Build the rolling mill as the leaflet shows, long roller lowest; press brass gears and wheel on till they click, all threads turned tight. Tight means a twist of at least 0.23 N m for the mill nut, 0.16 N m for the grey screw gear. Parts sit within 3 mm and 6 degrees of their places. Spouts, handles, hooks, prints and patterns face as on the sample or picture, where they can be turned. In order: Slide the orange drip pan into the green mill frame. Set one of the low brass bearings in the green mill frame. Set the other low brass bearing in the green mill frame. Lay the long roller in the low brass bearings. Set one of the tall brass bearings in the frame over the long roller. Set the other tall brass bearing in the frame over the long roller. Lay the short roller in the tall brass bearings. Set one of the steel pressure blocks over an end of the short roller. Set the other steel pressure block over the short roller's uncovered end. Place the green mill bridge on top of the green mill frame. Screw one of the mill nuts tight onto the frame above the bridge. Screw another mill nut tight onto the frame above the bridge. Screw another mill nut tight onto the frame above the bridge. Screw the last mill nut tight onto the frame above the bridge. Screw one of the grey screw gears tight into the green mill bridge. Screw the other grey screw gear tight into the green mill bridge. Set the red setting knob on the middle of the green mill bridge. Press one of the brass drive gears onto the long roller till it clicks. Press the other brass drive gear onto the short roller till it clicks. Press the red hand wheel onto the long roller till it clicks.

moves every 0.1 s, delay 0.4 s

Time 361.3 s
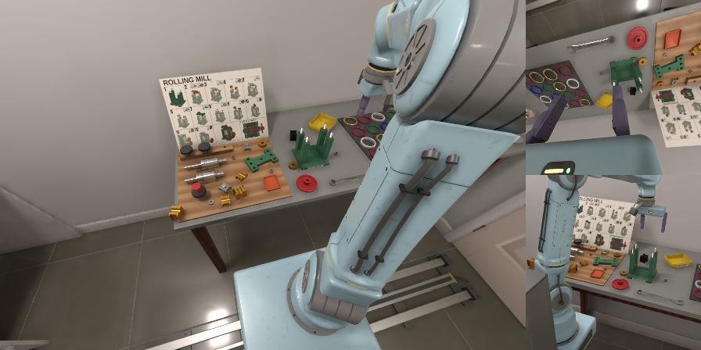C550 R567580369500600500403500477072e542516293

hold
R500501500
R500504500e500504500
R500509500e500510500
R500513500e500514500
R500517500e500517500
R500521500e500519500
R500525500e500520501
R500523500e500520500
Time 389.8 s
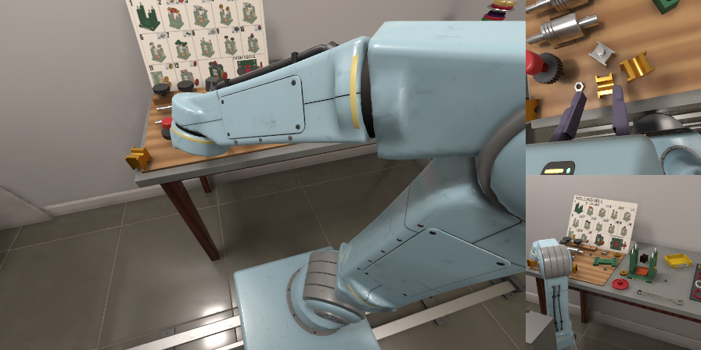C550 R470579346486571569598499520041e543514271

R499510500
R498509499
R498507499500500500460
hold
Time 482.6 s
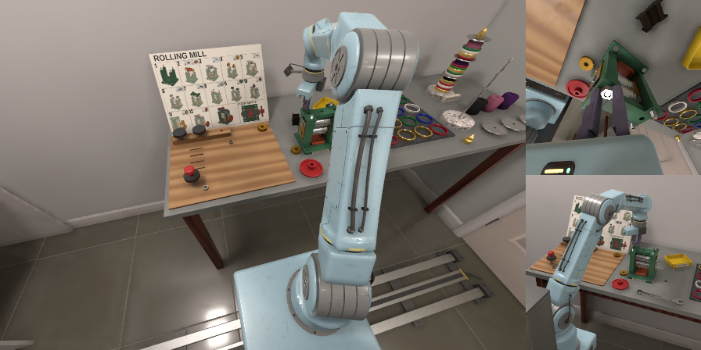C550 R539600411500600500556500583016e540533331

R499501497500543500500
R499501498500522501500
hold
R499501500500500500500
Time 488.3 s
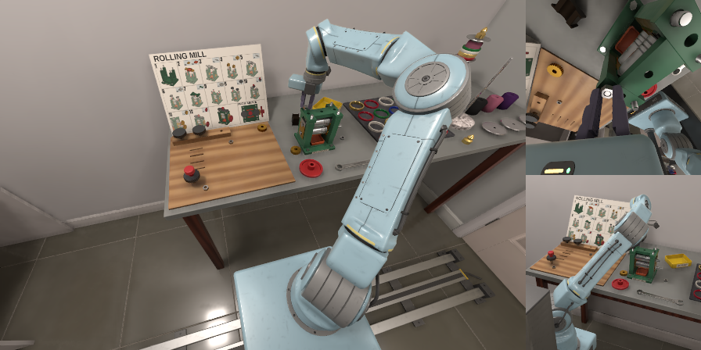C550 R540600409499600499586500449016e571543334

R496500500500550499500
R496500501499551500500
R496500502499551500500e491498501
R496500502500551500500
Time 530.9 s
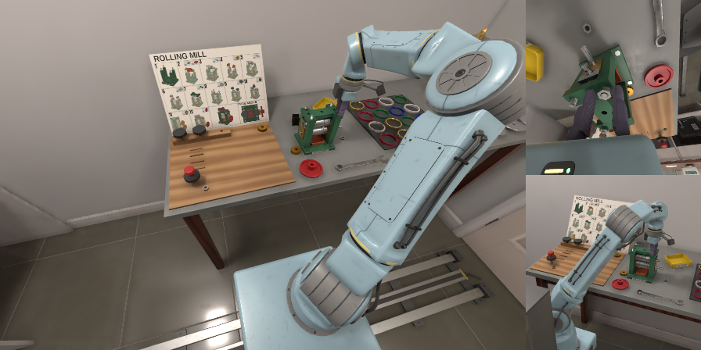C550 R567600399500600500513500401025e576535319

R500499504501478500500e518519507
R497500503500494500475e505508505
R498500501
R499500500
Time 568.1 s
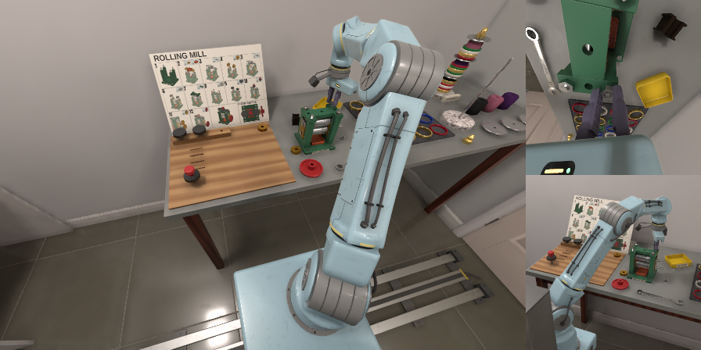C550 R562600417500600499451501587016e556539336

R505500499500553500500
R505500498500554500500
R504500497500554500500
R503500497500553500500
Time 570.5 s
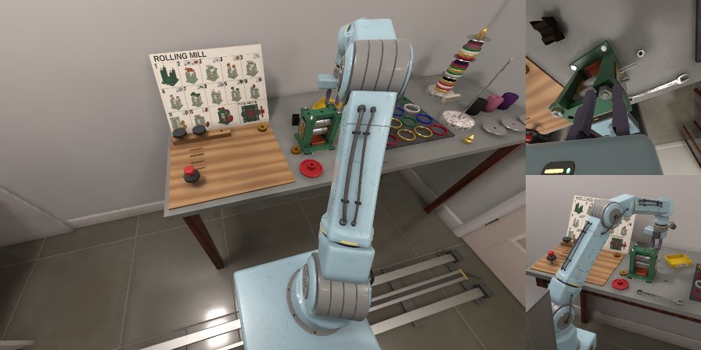C550 R566600416500600500600500505025e545538337

R495500503500446499500e509503501
R495500502500447499500
R494500501500448500500
R494500500500446500500
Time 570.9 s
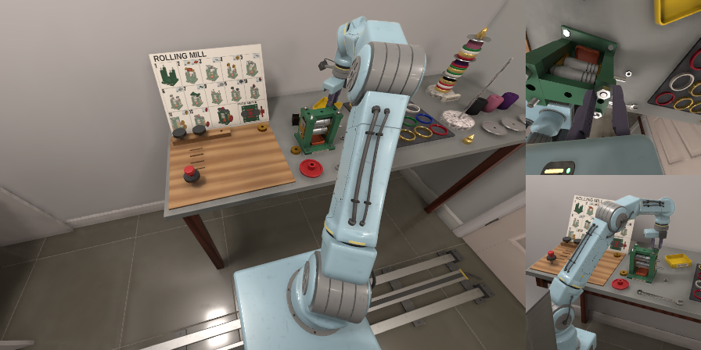C550 R565600418500600500566500575025e551539337

R495500498500447500500
R495500497500447499500
R495500496500447499500
R496500496500446500500e511499496
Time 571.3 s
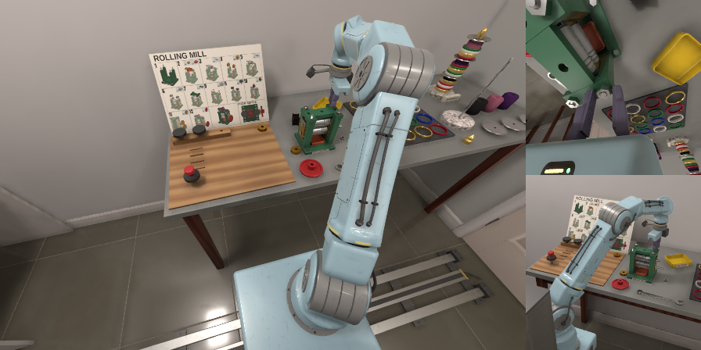C550 R562600419500600500489500599025e554540338

R498500495500447500500e513500496
R499501494500446500500e511499495
R499500494500446500500e510499495
R500500495500447499500e511499495
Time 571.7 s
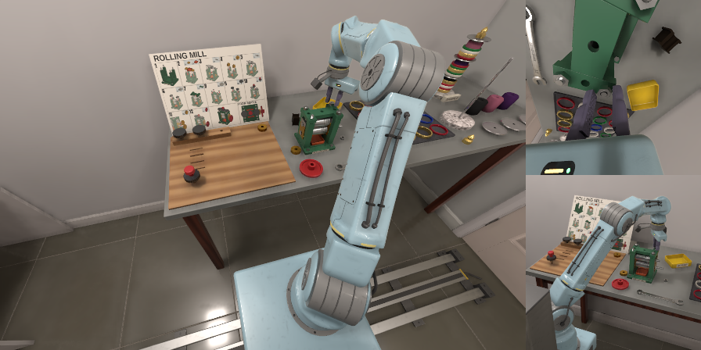C550 R560600417500600500421500561025e557539336

R502500495500448499500
R503500495500449500500
R504500496500449500500
R504500497500450500500
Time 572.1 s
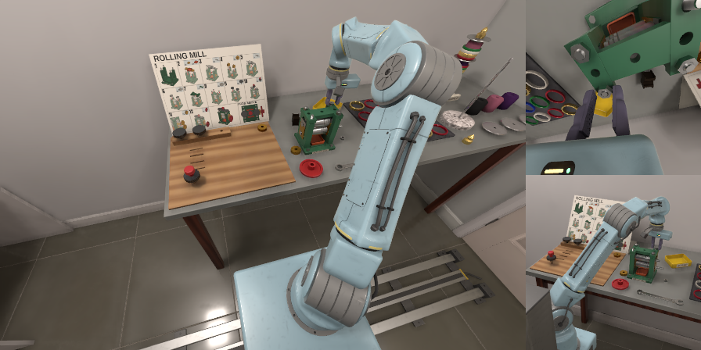C550 R560600415500600500401500483025e562539334

R505500497500449500500
R505500498500450500500e513505498
R505500500500451500500
R505500501500451500500
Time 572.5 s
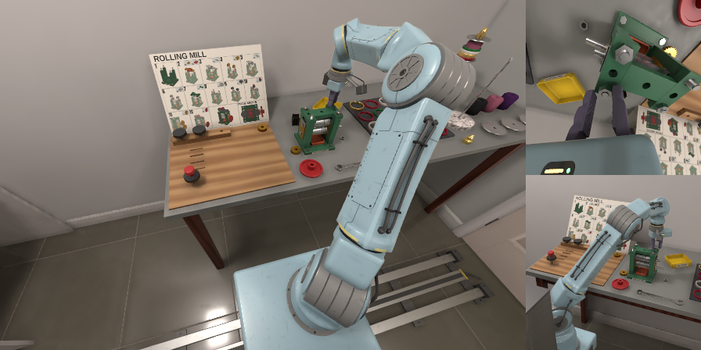C550 R561600413500600500442500418025e566540332

R505500502500452500500e512507502
R505500502500452500500e523515504
R505501503500450500500e531524507
R504500504500453500500e528527509
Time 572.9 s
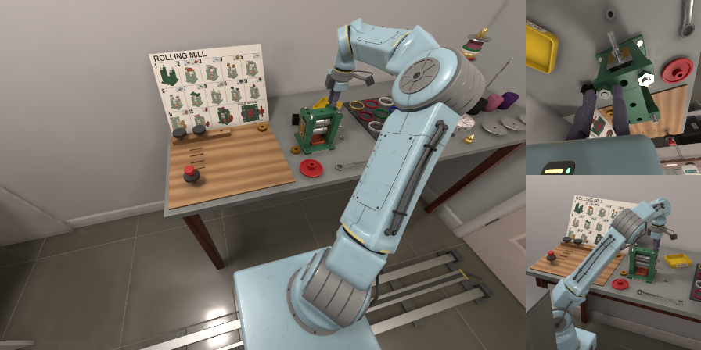C550 R563600412500600500515500401025e571541332

R500500504500472500500e514517507
R497500503500492500475
hold
hold
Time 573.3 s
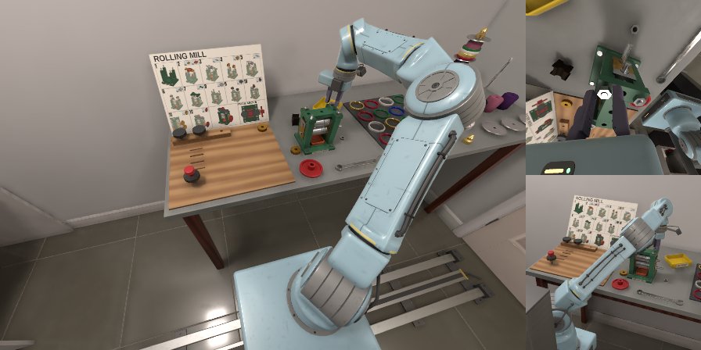C550 R565600413500600500578500438025e580548333

hold
hold
hold
R500501499500505500500
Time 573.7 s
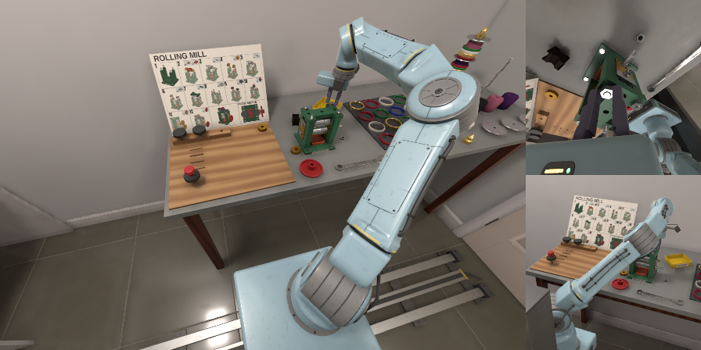C550 R565600415500600500587500451017e584552335

R499501498500524500500e487487496
R497501497499542500500e473476493
R497501498500549500500e473478494
R496501498500550500500
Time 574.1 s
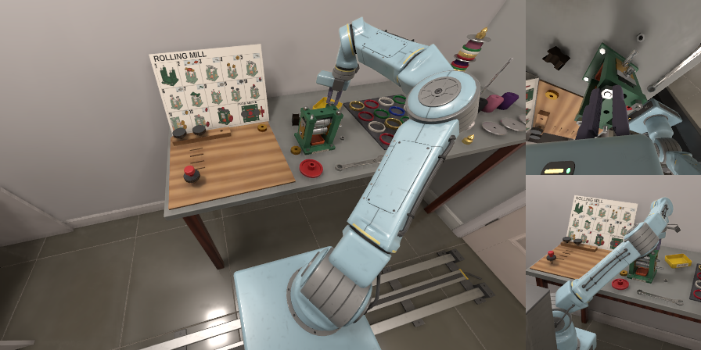C550 R565600415500600500586500450016e584552335

R496501499500550500500
R496501500500548500500
R496501501500548500500
R496501502500550500500
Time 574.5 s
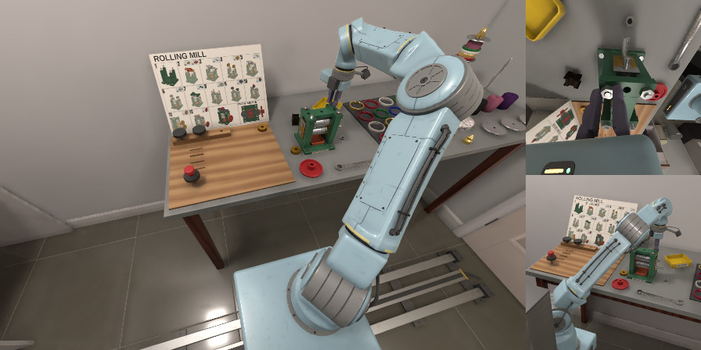C550 R564600414500600500541500409016e576545333

R496501503500551500500
R496501504500551500500e492498503
R497501504500552500500e493499503
R498501505500552501500
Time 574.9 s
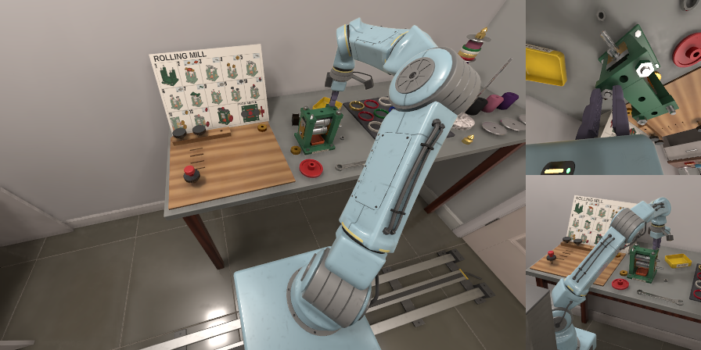C550 R562600413500600500468500405016e570541333

R498501505501551500500
R499501506501551500500
R500501506500552500500
R501501506500553500500
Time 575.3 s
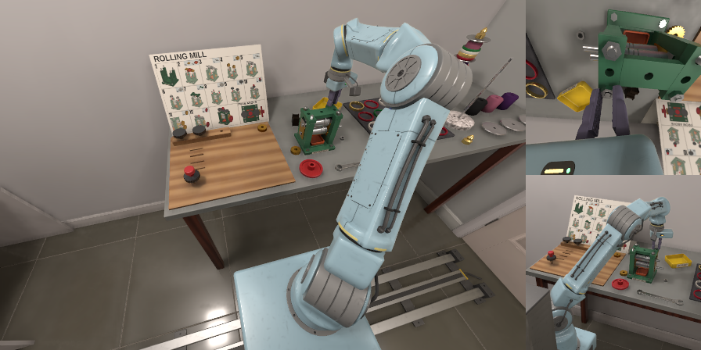C550 R561600414500600499411500455016e566540333

R502500506501554500500e493501504
R503500505501554500500e495501503
R504500504501554500500
R505500504501554500500
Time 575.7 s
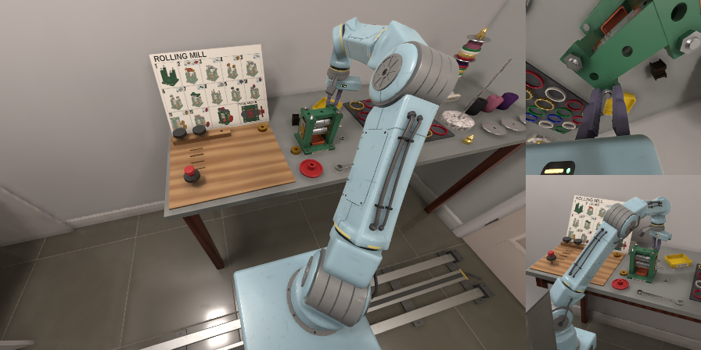C550 R561600416500600499405500531016e561540335

R505500503500554500500
R505500502500554500500
R505500501500554500500
R505500500500553500500
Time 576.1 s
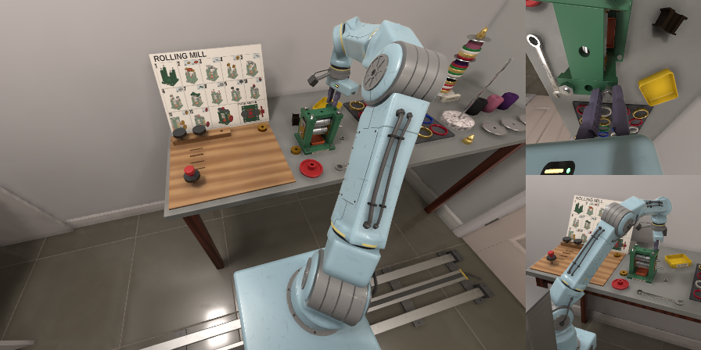C550 R562600417500600499458500591016e558540336

R505500499500554500500e494498499
R504500498500554500500e494497498
R504500497500553500500e491497498
R503500496500554500500e490497498
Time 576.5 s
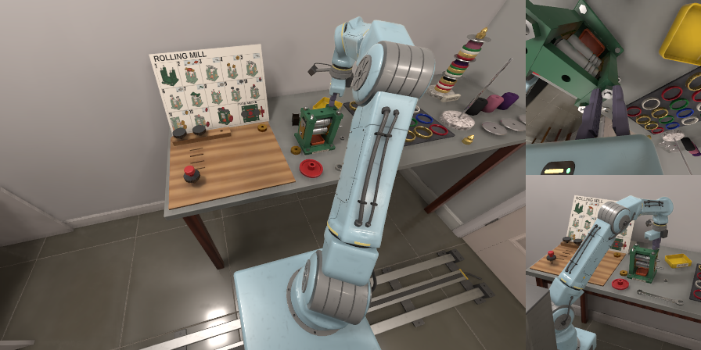C550 R563600417499600499537501593016e554539337

R502500496500554500500e489497498
R501500496500553500500e489498499
R500500496500554500500e488498499
R499500497500541500500e490498499
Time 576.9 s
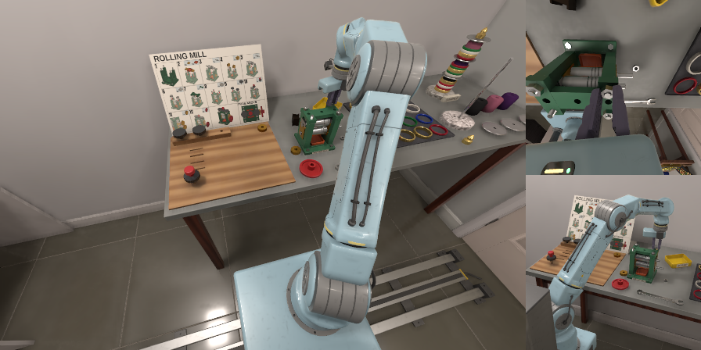C550 R565601416499600500593501536016e550538337

R499500498500519500500
hold
hold
R500500500500500500510
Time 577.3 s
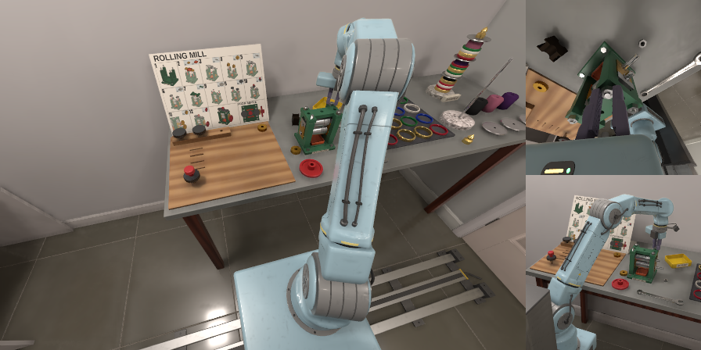C550 R565600415500600500591500459016e545537336

R500500500500500500509
R499500500
hold
R500500500500496500500
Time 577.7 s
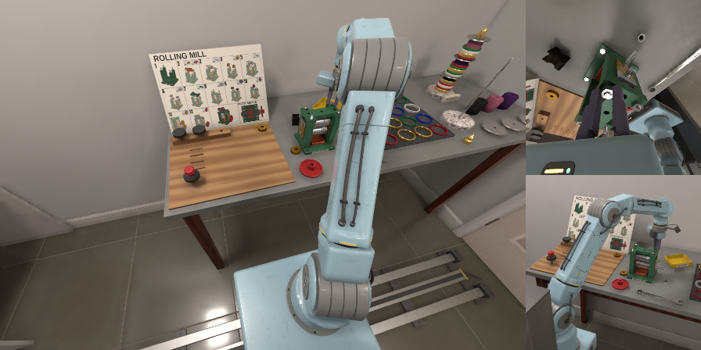C550 R565600414500600500587500450017e544537336

R502500501500478500500
R504500503500458500500
R504500505500449500500
R501501505500447500500
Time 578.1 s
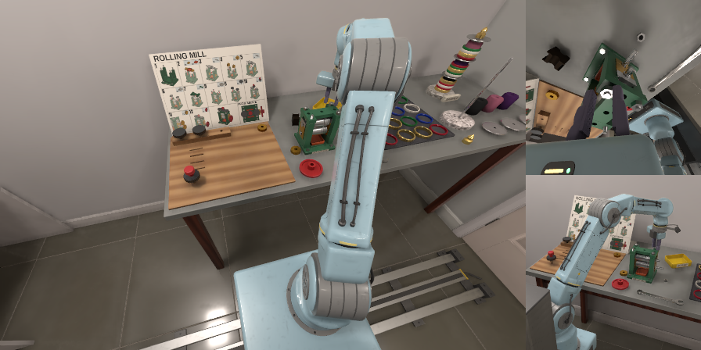C550 R565600414500600500587500450025e544537336

R499500505500447499500
R498500505500447499500e513504502
R496500505500447500500
R496500504500446500500
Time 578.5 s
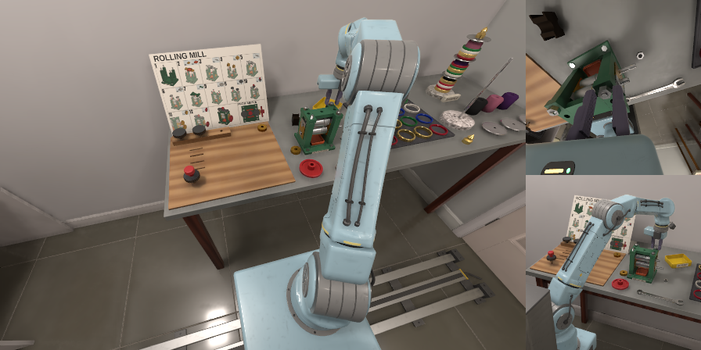C550 R566600416500600500599500511025e547538337

R495500503500446500500
R495501501499446500500
R494501500500447499500
R494500500500447499500e509501498
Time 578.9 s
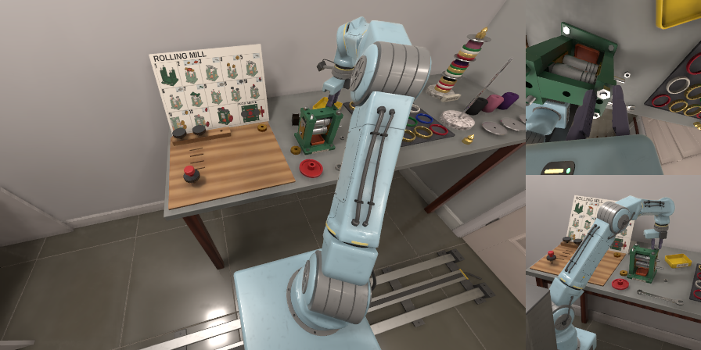C550 R565600418500600500561500579025e552539337

R495499498500447500500
R496500497500447500500
R495500496500446500500
R496500496500447500500
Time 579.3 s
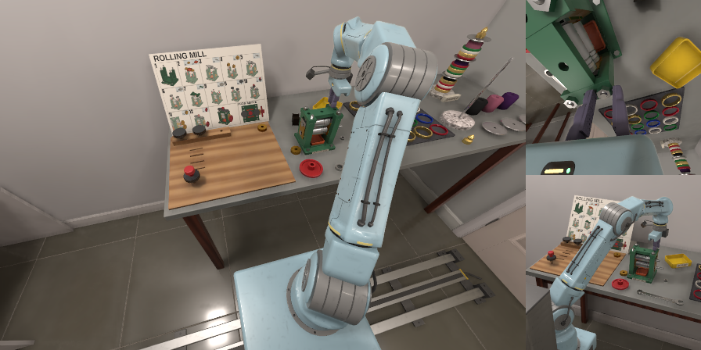C550 R562601418500600500483500599025e555540337

R498501495500447500500e511499495
R499500494500447499500e512499495
R500500495500448499500
R500500495500448500500
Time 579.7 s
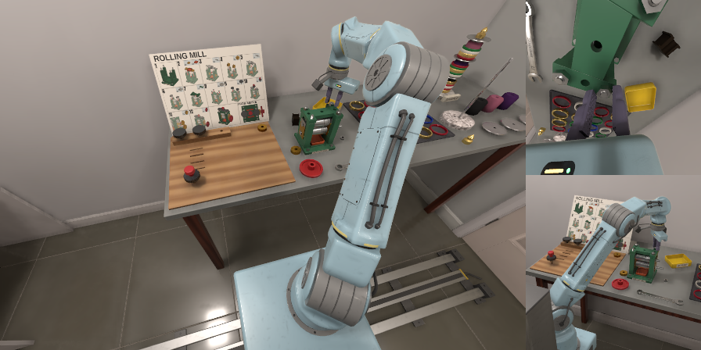C550 R560601417500600500417500555025e559540336

R502500495500449500500
R503500495500449500500
R504500496500450500500e513503496
R505500497500450500500e514504497
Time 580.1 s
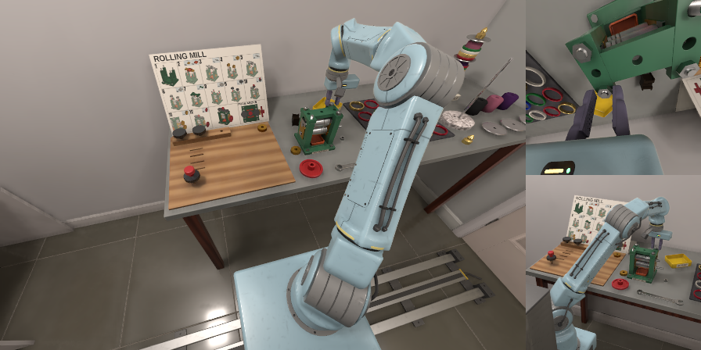C550 R560601415500600500402500479025e564540334

R505500497500449500500e512504498
R504500498500450500500e511504499
R506500500500451500500
R506500501500452500500
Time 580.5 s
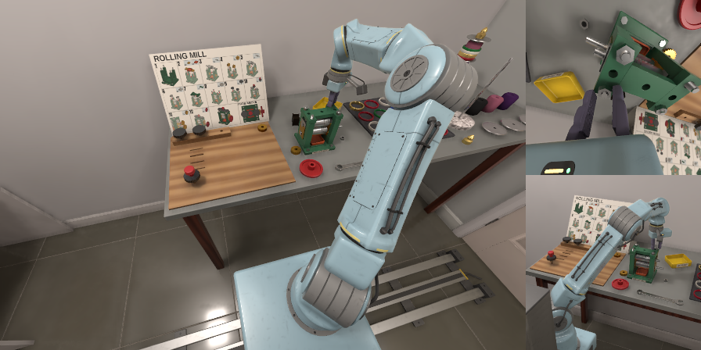C550 R561601413500600500446500416025e568540332

R505501502500451500500e520514503
R504500503500451500500e530524507
R505500503500452500500e530527508
R503500503500457500500e520522508
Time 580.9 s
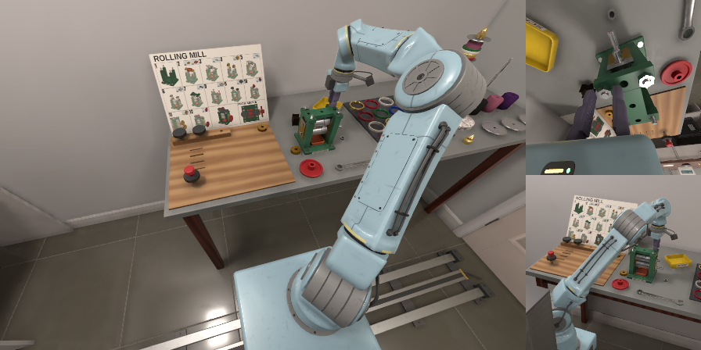C550 R563601412500600500518500402025e573542332

R500500503500475500500
R497500503500492500475
hold
hold
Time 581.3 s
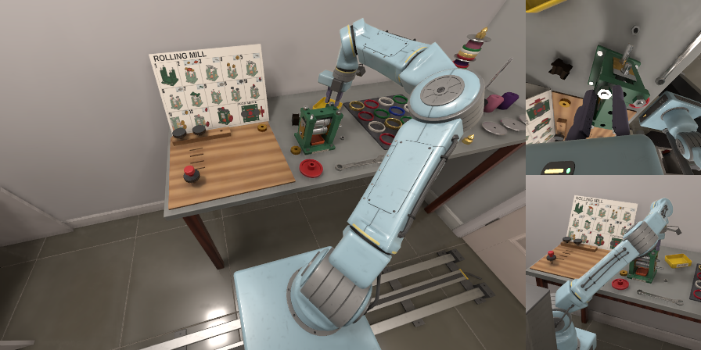C550 R565601413500600500579500439025e584550334

hold
hold
hold
R500500500500505500500
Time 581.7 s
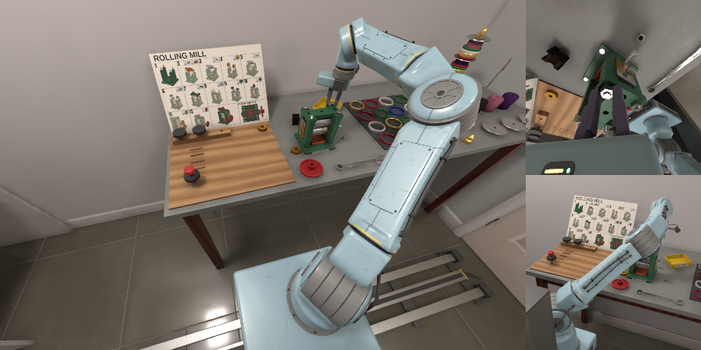C550 R565601414500600500587500451017e585553335

R499500499500522500500
R498501498500539500500e487485495
R497501498499546500500e475476493
R497501498499548500500e469475494
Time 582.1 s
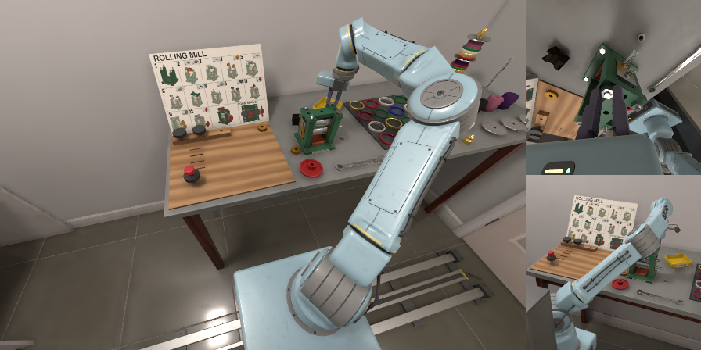C550 R565601414500600500586500450016e585553335

R496501499500549500500
R496500500500549500500
R496500501500549500500
R496500502500550500500
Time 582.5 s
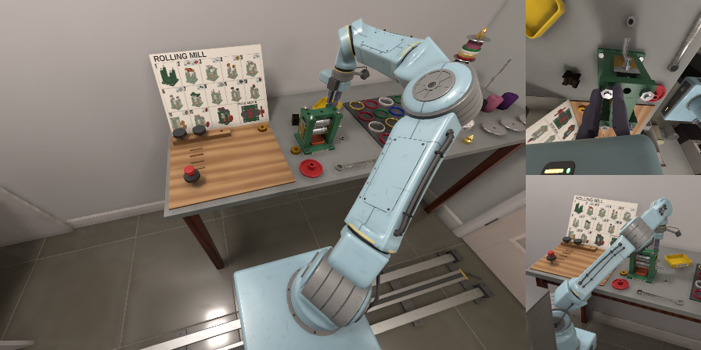C550 R564601414499600500545500411016e579548334

R496500502500551500500
R496500503500551500500
R497500504500552500500
R498500505500551500500
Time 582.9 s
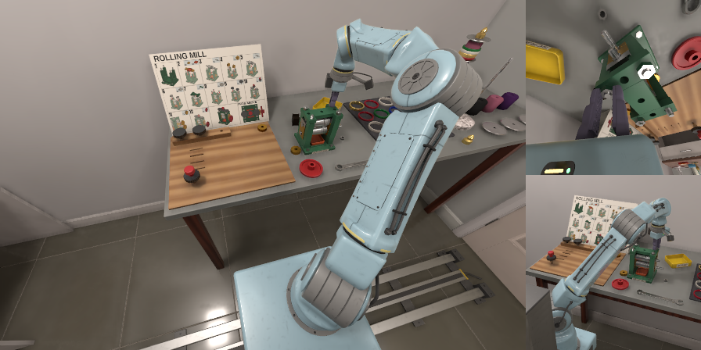C550 R562601413499600500471500404016e572542333

R498500505500551500500e492501505
R499500505500550500500
R500500505500551500500
R501500505500552500500
